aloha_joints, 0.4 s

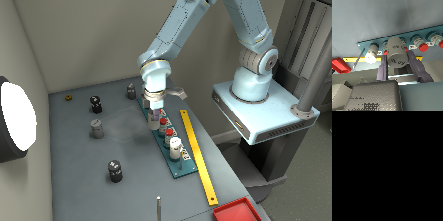R joints -12 30 -1 111 -11 45 0, 520 98 165, 1 0 -100, 0 -100 0, 39. Torso joints 501. Camera 710 698 736, -27 -71 -65, -94 35 0
[-0.218, 0.522, -0.013, 1.941, -0.190, 0.781, -0.007, 0.54, 0.501]

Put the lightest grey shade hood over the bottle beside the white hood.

[-0.305, 0.458, -0.010, 2.061, -0.172, 0.718, 0.099, 0.48, 0.501]
